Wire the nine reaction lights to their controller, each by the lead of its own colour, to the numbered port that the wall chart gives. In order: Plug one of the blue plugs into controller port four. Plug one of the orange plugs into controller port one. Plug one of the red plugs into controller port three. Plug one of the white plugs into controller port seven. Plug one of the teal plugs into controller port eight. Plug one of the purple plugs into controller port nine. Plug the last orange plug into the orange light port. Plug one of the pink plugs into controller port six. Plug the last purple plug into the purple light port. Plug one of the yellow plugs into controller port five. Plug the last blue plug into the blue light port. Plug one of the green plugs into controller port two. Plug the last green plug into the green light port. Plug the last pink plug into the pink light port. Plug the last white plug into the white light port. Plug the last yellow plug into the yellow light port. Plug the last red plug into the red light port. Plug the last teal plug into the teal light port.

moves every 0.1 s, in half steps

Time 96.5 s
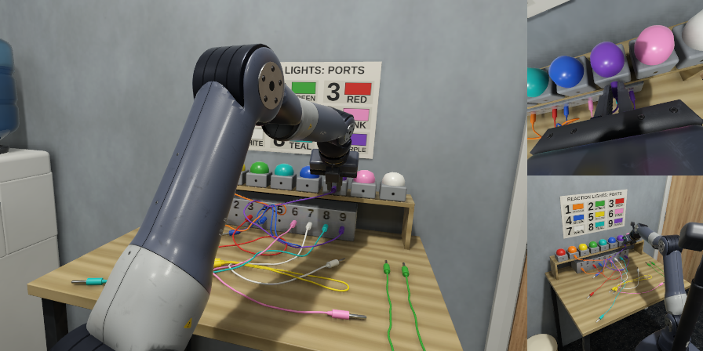C511 R547555471519573566596500472012e490496362

R499496497501500498514
hold
hold
hold
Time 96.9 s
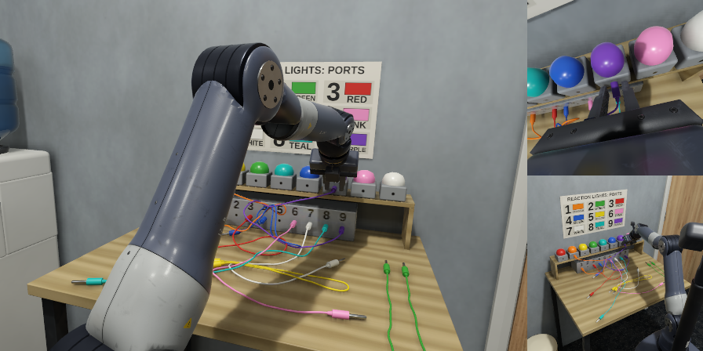C511 R547555470520573566596499472026e490495361

hold
hold
R497494493
R496484485
R479476474499502502500
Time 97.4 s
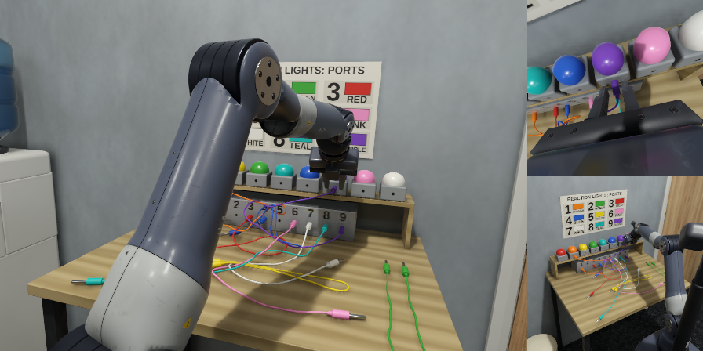C511 R547553469520572566596499472026e489494360

R453472466496504502500
R427476468493504503500
R413494478491506503500
R403506486488508504500
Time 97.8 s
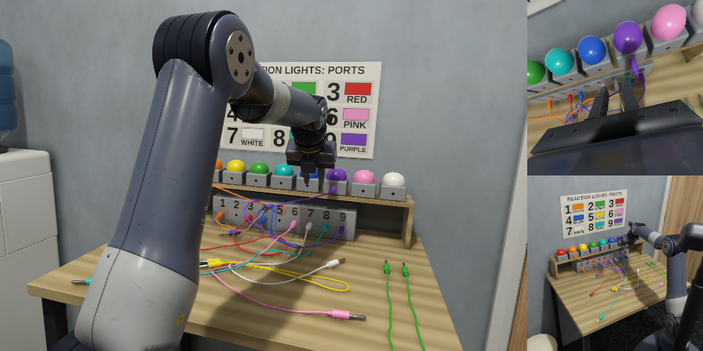C511 R530550463521576561595500468026e481489353

R403510491488508504500
R403510491489506505500
R401510490488506507500
R402508488487508506500
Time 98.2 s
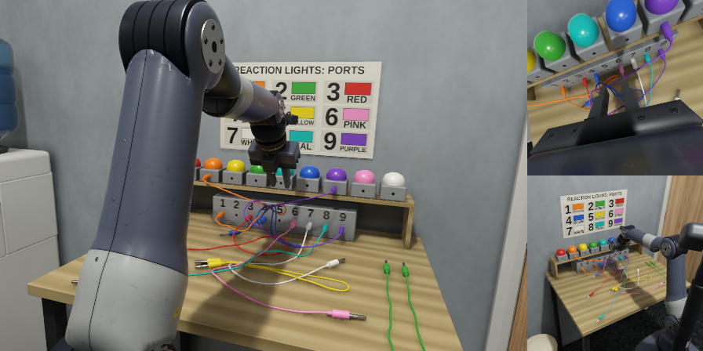C511 R511552461521581554593500464026e473486350

R401510490488508504500
R404508489489506505500
R406508490489506505500
R426506492491506503500
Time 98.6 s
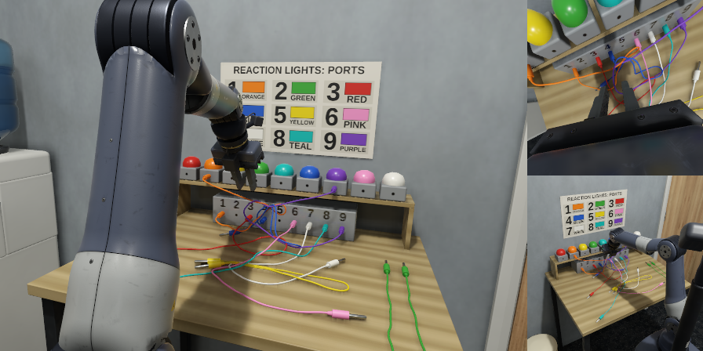C511 R488554459522587545591499458026e466486349

R448504494
R472502496498502503500
hold
hold
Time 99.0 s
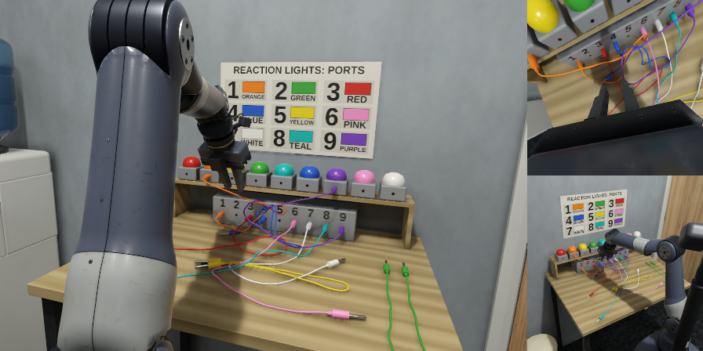C511 R482554459521588543590500456026e464486350

hold
hold
R498504496500490500494
R494510491502478501500
R489516483505464503500
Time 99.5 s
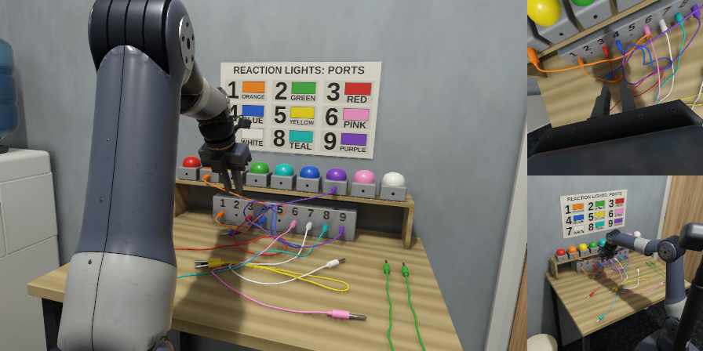C511 R482555458519588544592500461020e465485348

R483522479507450504500
R482526476508442506500
R481526475508440506500
R480528472509438504500
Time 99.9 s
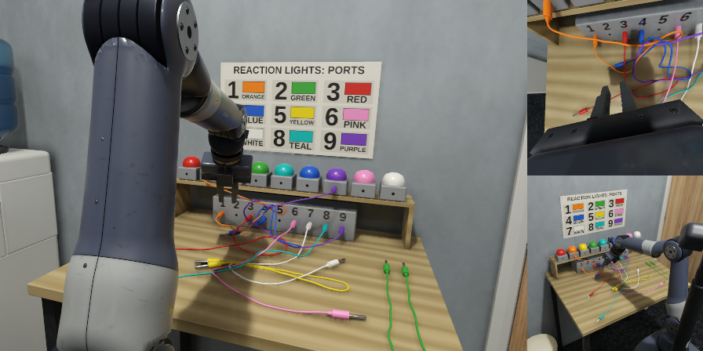C511 R478561453494585552600505503020e467484343

R478528471509438504500
R479526470508438506500
R481526471507438504500
R482528469508438503500
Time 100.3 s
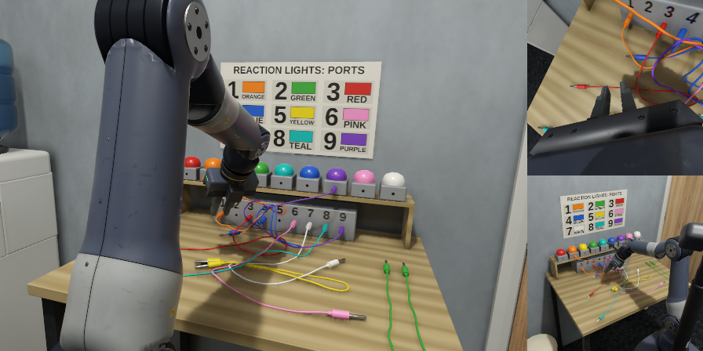C511 R474567447470582549590507543020e470484344

R481528468508438506500
R482526466508440506500
R484528466508438506500
R484528466507438504500
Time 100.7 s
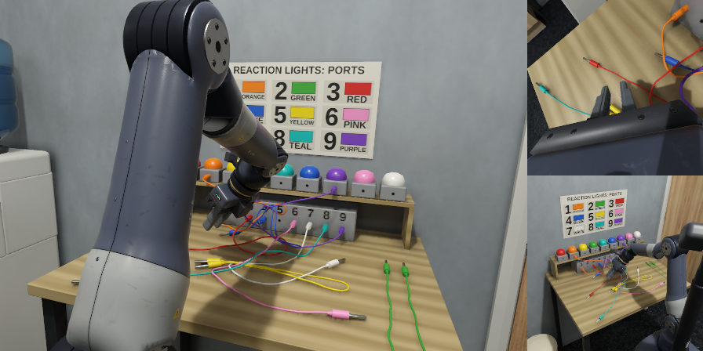C511 R469574439445577532556506583020e475487351

R484528466507440504500
R486528464508442503500
R489526466508444503500
R492518473505458503500
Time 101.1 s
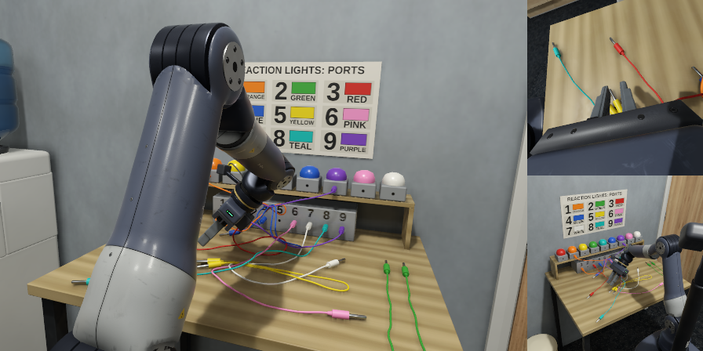C511 R466580432434575509515502599020e478491359

R495512482502474504500
R497506491502488501500
hold
R501498498
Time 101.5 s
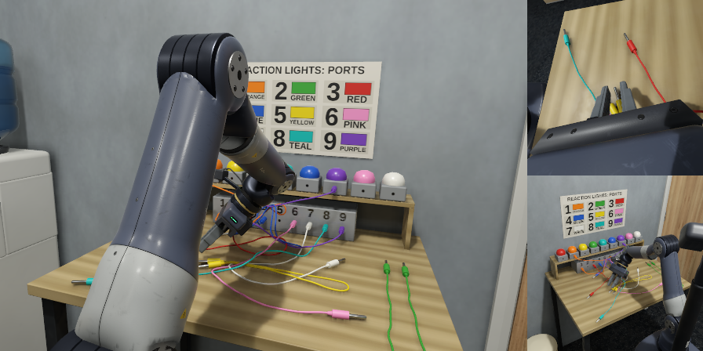C511 R465582430432574502503500600020e479493362

R501498498500500500500
R501500498500498500494
R498508496500492500500
R494516494500488500500
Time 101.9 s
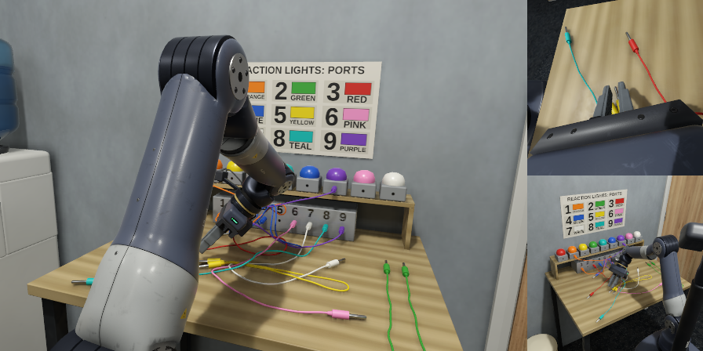C511 R465583429432574499499500600014e479493363

R494524494500490500500
R498526496500494500500
R499524497
R499520497
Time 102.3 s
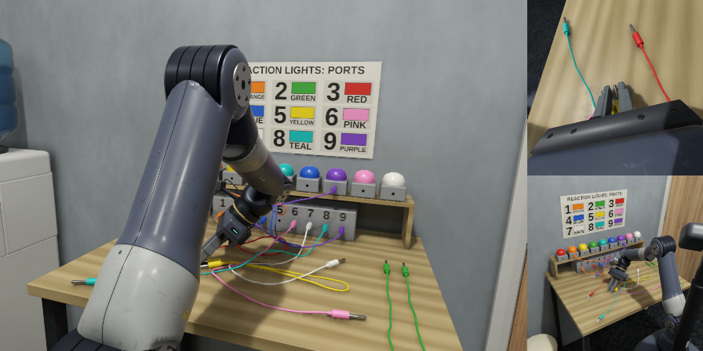C511 R464589429432574496495501600014e480495366

R499510497
R500502500
hold
R501500498500500500486
hold
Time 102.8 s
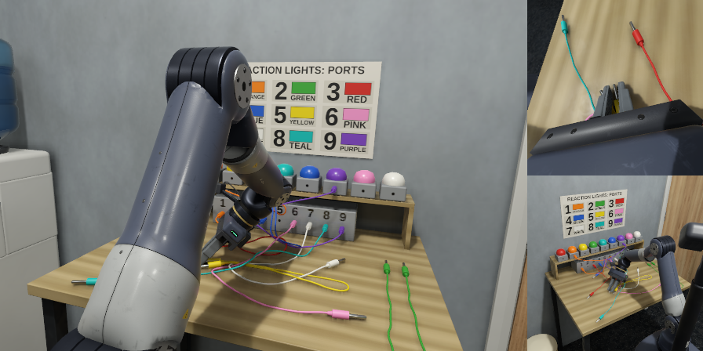C511 R464590429432574496495501600012e480496367

hold
hold
hold
hold
R497494501
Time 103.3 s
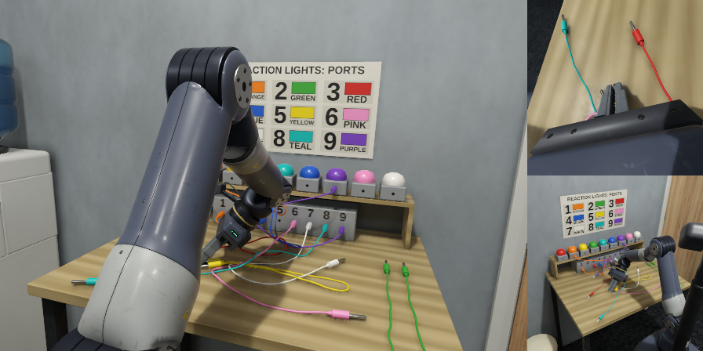C511 R464590429432574496495501600005e480496367

R492484502500502500500
R478480507500508500500
R458482516500518500500
R452490518502520501500
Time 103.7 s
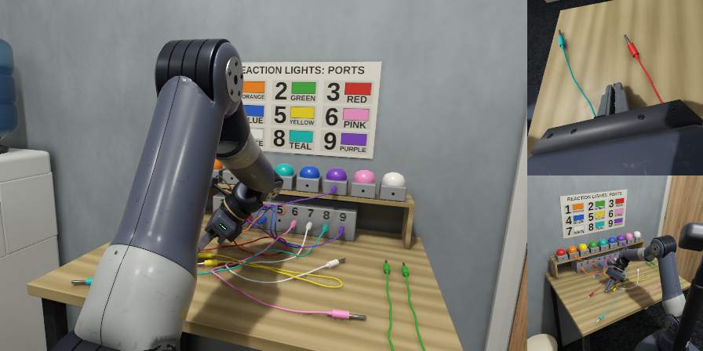C511 R458586432432574502504501600005e477494364

R462500513502516501500
R478510507500510500500
R492518502
R500516500500500500521
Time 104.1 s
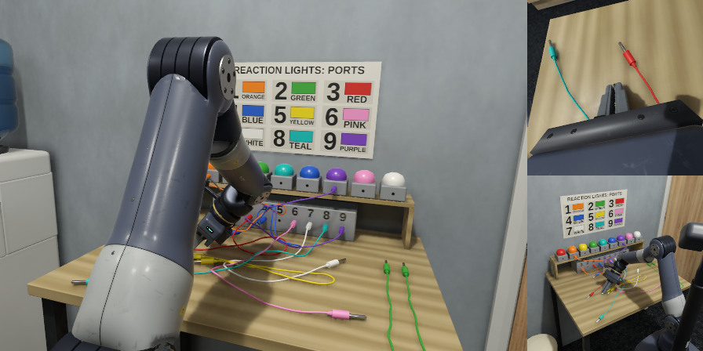C511 R454589433433574506510501600005e475493364

hold
hold
hold
hold
